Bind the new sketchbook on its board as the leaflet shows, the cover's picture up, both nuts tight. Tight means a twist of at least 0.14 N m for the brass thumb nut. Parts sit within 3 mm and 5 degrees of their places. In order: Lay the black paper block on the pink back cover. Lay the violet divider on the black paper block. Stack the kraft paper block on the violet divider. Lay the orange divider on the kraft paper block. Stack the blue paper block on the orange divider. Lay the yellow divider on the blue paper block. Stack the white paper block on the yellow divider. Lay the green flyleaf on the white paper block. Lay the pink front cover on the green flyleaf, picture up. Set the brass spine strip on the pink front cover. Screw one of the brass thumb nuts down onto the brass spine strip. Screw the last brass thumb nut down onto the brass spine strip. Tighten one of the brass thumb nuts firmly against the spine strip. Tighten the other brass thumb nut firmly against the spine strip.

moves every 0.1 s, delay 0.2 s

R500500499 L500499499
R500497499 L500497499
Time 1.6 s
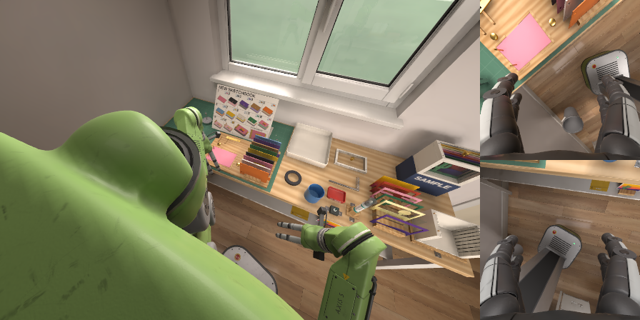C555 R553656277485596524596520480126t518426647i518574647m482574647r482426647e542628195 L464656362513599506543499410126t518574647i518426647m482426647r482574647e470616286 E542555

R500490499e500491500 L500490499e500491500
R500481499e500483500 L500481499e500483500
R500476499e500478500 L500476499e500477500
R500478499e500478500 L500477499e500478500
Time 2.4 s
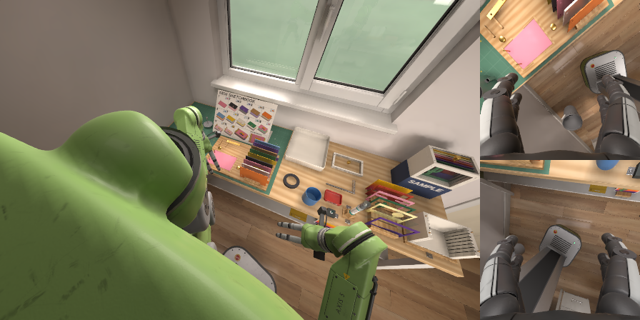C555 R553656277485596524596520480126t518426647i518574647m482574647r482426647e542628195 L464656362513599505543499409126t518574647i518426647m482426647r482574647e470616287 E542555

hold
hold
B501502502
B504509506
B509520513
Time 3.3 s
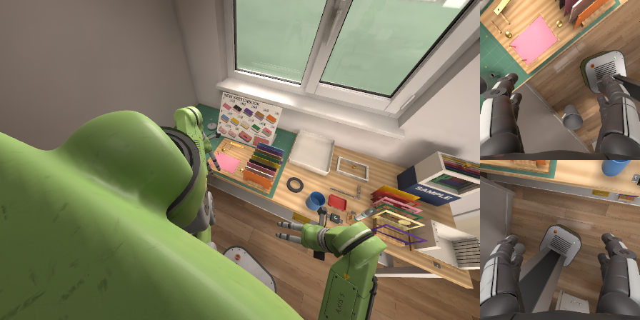C554 R553656278485596525596520480126t518426647i518574647m482574647r482426647e540628201 L463655363513599506543500410126t518574647i518426647m482426647r482574647e467616291 E542555

B523559539
B524561542
B525561542
B524559540
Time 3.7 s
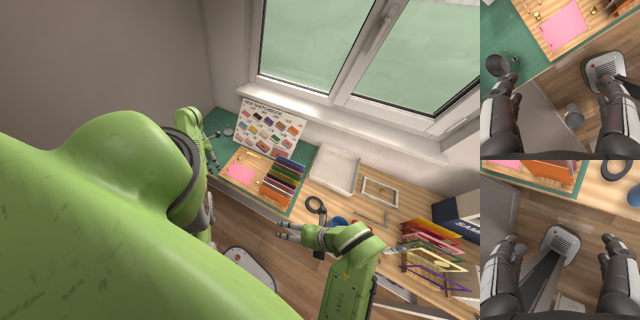C555 R553656277485596524596520480126t518426647i518574647m482574647r482426647e540628199 L464656362513599505543499410126t518574647i518426647m482426647r482574647e467616289 E542555

B522555537
B519549533
B517541528
B513531521
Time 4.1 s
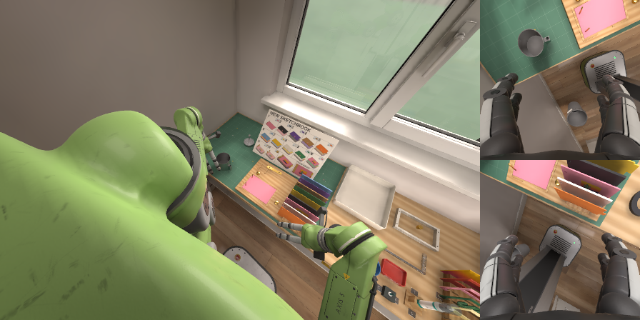C555 R553656277485596524596520479126t518426647i518574647m482574647r482426647e541628197 L464656362514599505543499409126t518574647i518426647m482426647r482574647e468616287 E542555

B509521514
B504510507
hold
hold
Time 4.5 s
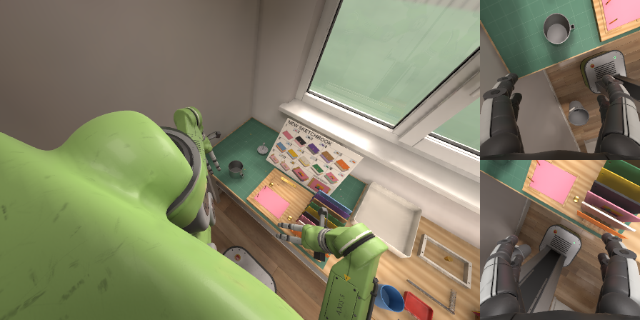C555 R554656276485596524596520479126t518426647i518574647m482574647r482426647e542628193 L465656361514599505543499410126t518574647i518426647m482426647r482574647e471616284 E542555

hold
hold
hold
hold
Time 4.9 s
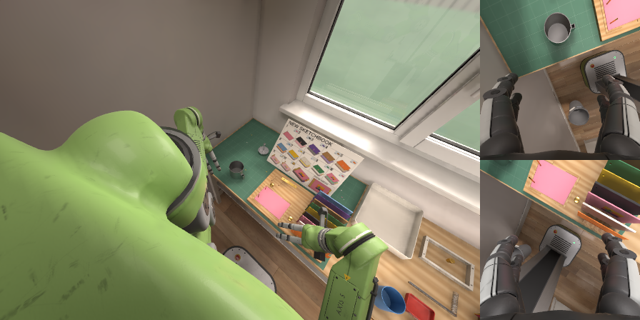C555 R553656277485596524596520480126t518426647i518574647m482574647r482426647e541628197 L464655363513599506543499409126t518574647i518426647m482426647r482574647e469616288 E542555

hold
hold
hold
E499500
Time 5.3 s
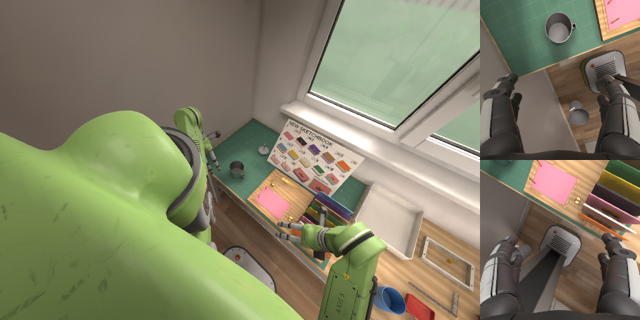C555 R554656277485596524596520480126t518426647i518574647m482574647r482426647e542628195 L464656362514599505543499410126t518574647i518426647m482426647r482574647e470616286 E542555

E486500
E458500
E423500
E393500
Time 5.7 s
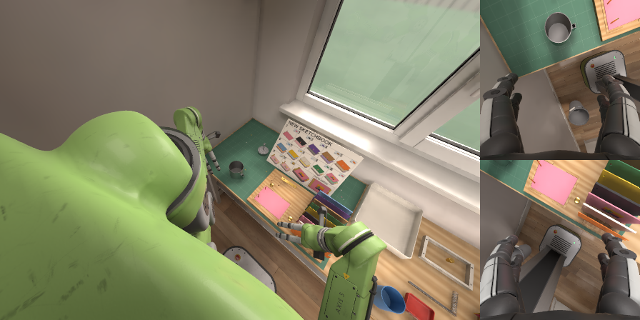C555 R553656278485596524596520480126t518426647i518574647m482574647r482426647e542628196 L463656362513599506543499410126t518574647i518426647m482426647r482574647e469616286 E542555

E379500
E384500
E408500
hold
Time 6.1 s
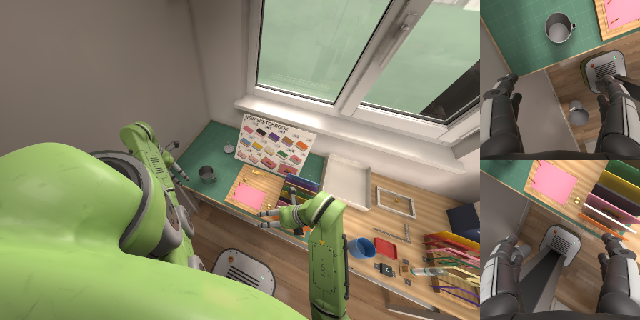C555 R529656295476596516595520522126t518426647i518574647m482574647r482426647e553628216 L412656334510599511577499436126t518574647i518426647m482426647r482574647e449616268 E517555

hold
hold
hold
hold
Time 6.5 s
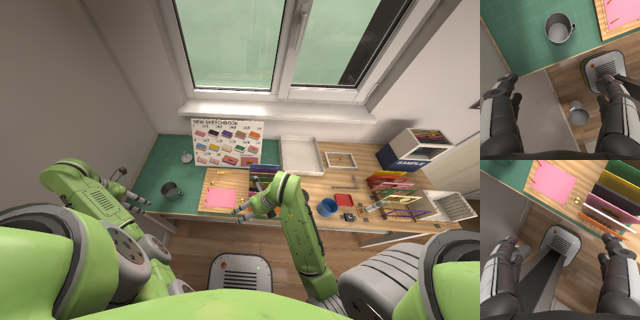C555 R513656300473596509587520545126t518426647i518574647m482574647r482426647e555628230 L390656310507599513590499457126t518574647i518426647m482426647r482574647e442616255 E503555

hold
hold
R501500501500506500500t500504500i500496500m500496500r500504500 L504501501500506500500t500496500i500504500m500504500r500496500
R501500502500513499500t500509500i500491500m500491500r500509500e500501500 L508503502500513500500t500495500i500505500m500505500r500495500e501503501
R501501504499523499500t500511500i500489500m500489500r500511500e501499500 L515505505499524501500t500495500i500505500m500505500r500495500e503503501
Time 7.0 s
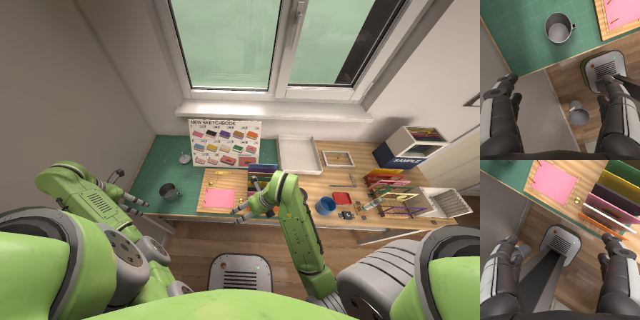C555 R512656301473596510588520543126t518427647i518572647m482572647r482428647e555628230 L389656309507599513589499455126t518573647i518427647m482427647r482573647e442616254 E502555

R501501505499533499500t500510500i500489500m500489500r500511500e502498499 L521507507499533501500t500496500i500504500m500504500r500496500e504503501
R502502507499539499500t500507500i500489500m500489500r500511500 L525509509499539501500t500497500i500504500m500504500r500496500
R502502508499541499500t500506500i500489500m500489500r500511500 L526510509500541501500t500500501i500501500m500501500r500499500
R502502509498542499500t500505500i500489500m500489500r500511500 L526509509500541501500t500497501i500507501m500507501r500493501e505501501
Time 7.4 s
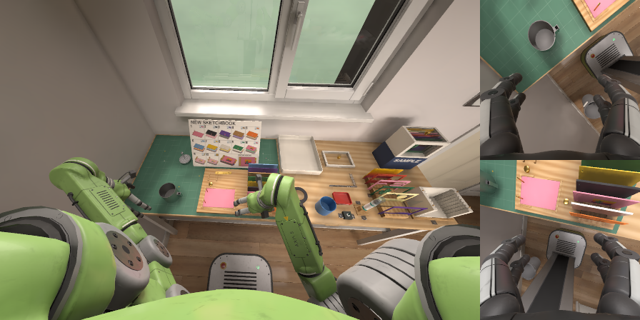C555 R513656303481597518598519503101t518441647i518558647m482558647r482442647e557628230 L397659312510599507563499422116t518566647i518434647m482434647r482566647e443617255 E502555

R502502509498542499500t500506500i500489500m500489500r500511500 L526509509500542501500t500499500i500501500m500501500r500499500
R502501509498542499500t500507500i500489500m500489500r500511500 L526510509500542501500t500499500i500503501m500503501r500497501
R502501509498542499500t500508500i500489500m500489500r500511500e495499510 L527510509500542501500t500500499i500497499m500497499r500503499e505502501
R501502508498542500500t500509500i500489500m500489500r500511500e489497516 L526510509500542501500t500500499i500498499m500498499r500502499
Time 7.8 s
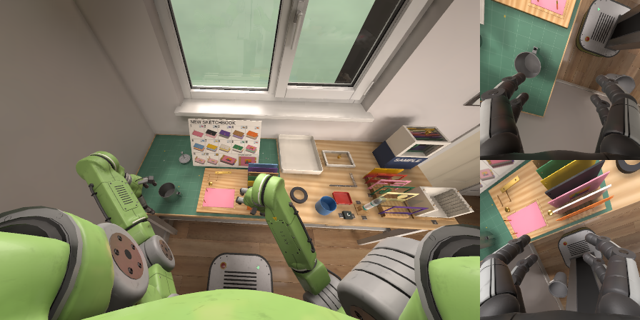C555 R514656307495597522583517447080t518449647i518544647m482544647r482456647e554630236 L407662315511599501508500400112t518565647i518437647m482437647r482563647e445616254 E502555

R501502508498542500500t500509500i500488500m500488500r500512500e489493516 L526509509501542501500e502501501
R502502509498542501500t500509500i500488500m500488500r500512500 L527510509501542501500e505504499
R503502509498542501500t500510500i500487500m500487500r500513500 L527509509501542501500e505505499
R502502509498542502500t500512499i500487499m500487499r500513499 L527510508501542501500e505503499
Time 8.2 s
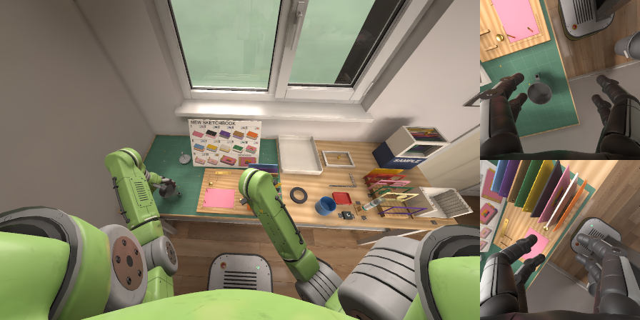C555 R515659311507598519539514409054t518460647i518530647m482530647r482470647e550629242 L418668319507600495451499413114t518565646i518435647m482435647r482565647e447618255 E502555

R502501510498542502500t500512499i500488499m500488499r500512499 L526509508502542501500
R503502509498542502500t500512500i500494500m500494500r500506500 L527510508502541500500
R503502509499542502500t500511500i500496500m500496500r500504500 L527510508501541500500
R503501509500542502500t500506500i500499500m500499500r500501500e496495508 L527509508501542500500e503505501
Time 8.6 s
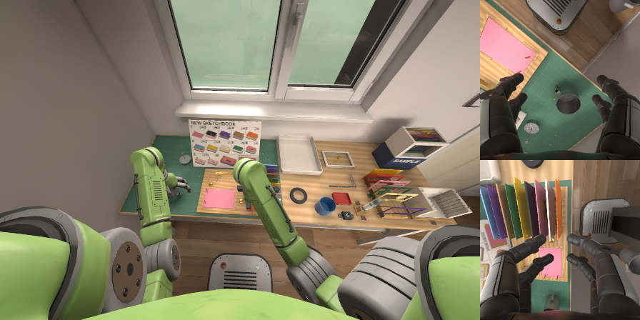C555 R516660315513599509480511403025t518475646i518517647m482517647r482483647e546627249 L429673323502600494410499456114t518565646i518435646m482435646r482565646e449620254 E502555

R503501509500542502500t500502499i500492498m500492498r500508498e497497506 L526509508502542500500e503507500
R503501509500542502500t500502500i500499500m500499500r500501500 L526509508502542499500
R503501509499542503500t500501500i500499500m500499500r500501500 L526509508502541499500e503506501
R503502509500542503500t500505499i500496498m500496498r500504498 L527510508502542499500
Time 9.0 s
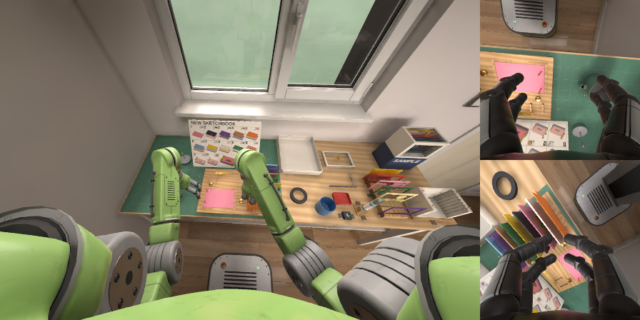C555 R517661319513599500428510431015t518481646i518512646m482512646r482488646e543623254 L439677327499600495401499515114t518565646i518435646m482435646r482565646e451621254 E502555

R503501509501542502500t500503500i500502500m500502500r500498500 L526510508502542499500
R503501508502542502500i500498499m500498499r500502499 L526509508501541499500
R503501508502542502500t500500501i500503502m500503502r500497502 L526509508501541498500
R503502508502542502500t500501500i500499500m500499500r500501500 L526509508501542498500
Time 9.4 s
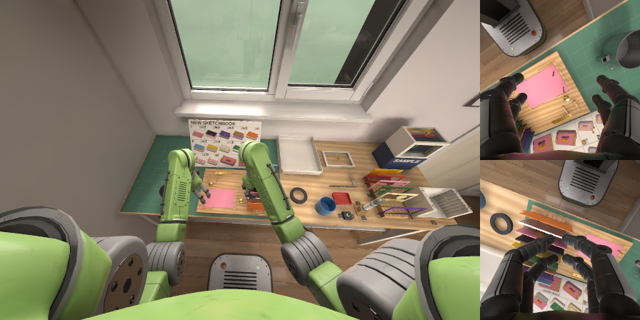C555 R517661322509599495403508476011t518485646i518512645m482512645r482488645e543621258 L448680330497600497422500562114t518565646i518435646m482435646r482565646e451623255 E502555

R504502508502542502500i500502501m500502501r500498501 L526510508501542498500
R503502508503542501500 L525509508501540498500
R503502508503542501500 L522508507501536498500
R503501509502542501500 L517506505501528498500
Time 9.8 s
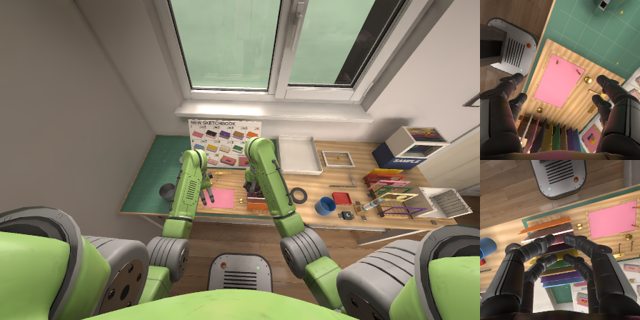C555 R519663326502600494409505542011t518486646i518513646m482513646r482487646e543624261 L460685334499600499476501597114t518565646i518435646m482435646r482565646e453623258 E502555

R503501508502542500500i500501500m500501500r500499500 L511504503501518499500
R503501508502542499500 L506501501501509499500
R502502508503542499500
R502502507503541499500
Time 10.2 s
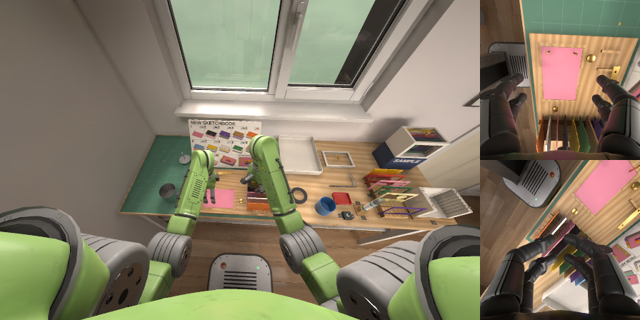C555 R519664330500600496443503582012t518486646i518514647m482514647r482486647e543626263 L465687336500600500505500600114t518565646i518435646m482435646r482565646e454623260 E502555

R502501507503537499500
R502500505502529500500
R502500503501519500500
R501500501500509500500
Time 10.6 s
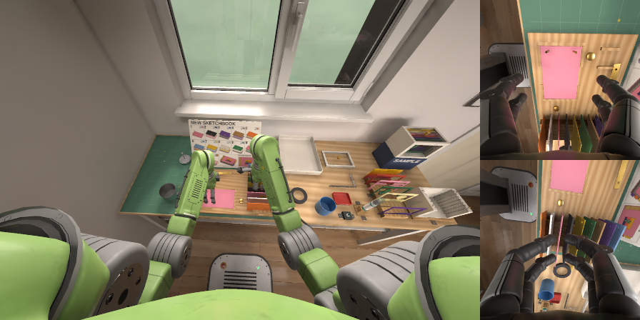C555 R520664334500600500498500600012t518486646i518514647m482514646r482486646e543630265 L466687336500600500506500600114t518565646i518435646m482435646r482565646e454623260 E502555

Re502483494
Re502483493
Re503483493
Re503483493
Re503483493
Re503483493
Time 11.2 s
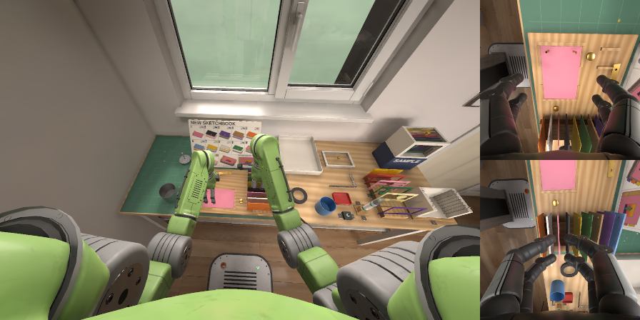C555 R520665334500600500506500600012t518486646i518514647m482514646r482486647e542630266 L466687336500600500506500600114t518565646i518435646m482435646r482565646e454623260 E502555

Re503483493
Re503483493
Re503483493
Re503483493
Re503483493
R500499498
Re503482492 L500499498
hold
Re503483493
Re502483493
Re502483493
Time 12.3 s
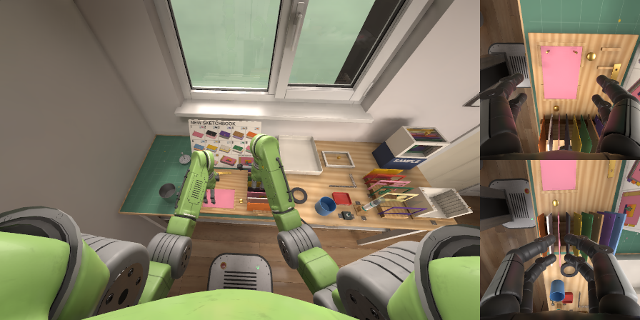C555 R520664334500600500506500600012t518486646i518514647m482514646r482486646e543630266 L466687336500600500506500600114t518565646i518435646m482435646r482565646e454623259 E502555

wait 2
R508502500
R517506502e505501498
R531513505e509499495 Le500500501
R541517508
R544522509
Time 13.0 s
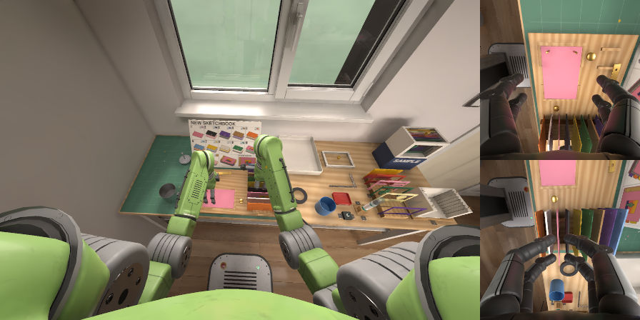C555 R527668335500600500506500600012t518486646i518514646m482514646r482486647e545630265 L466688336500600500506500600114t518565646i518435646m482435646r482565646e454624259 E502555

R540524508
R528525505501500499500
R516523502
R506516500
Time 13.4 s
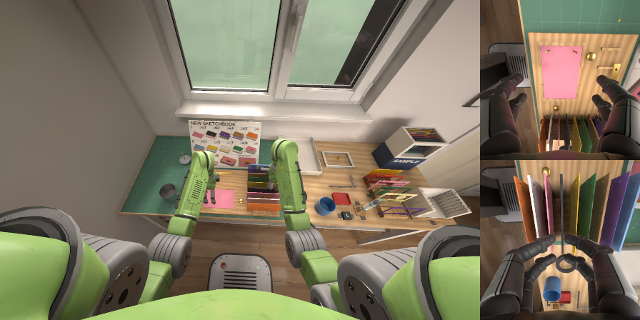C555 R541677338499600499506501600012t518486646i518514646m482514646r482486647e548633264 L465688336500600500506500600114t518565646i518435646m482435646r482565646e454624259 E502555

R501509499
hold
hold
hold
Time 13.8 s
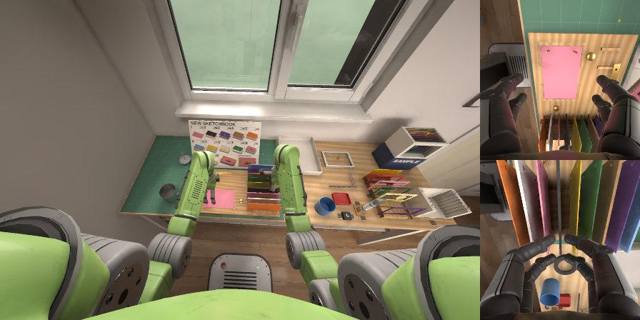C555 R544683339500600500506500600012t518486646i518514646m482514646r482486647e549636264 L466688336500600500506500600114t518565646i518435646m482435646r482565646e454624259 E502555

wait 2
R500503499 L501497499503501501500
R500507500 L503495498506501501500
R500511500 L505491497511503501500
R500513500 L507488496515504502500
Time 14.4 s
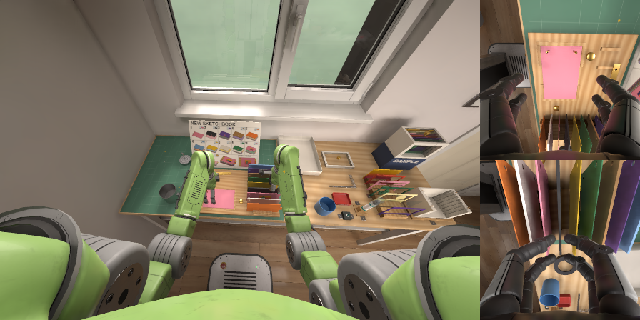C555 R544684339500600500506500600012t518486646i518514646m482514646r482486647e549637263 L466687336500600503507497600114t518565646i518435646m482435646r482565646e454624257 E502555

R500513499 L509486496518504502500
R500510499t500502500i500497500m500497500r500503500 L510486496519504502500
R500508499t500504500i500495500m500495500r500505500 L509486496520505502500
R500505499 L509486496520505502500
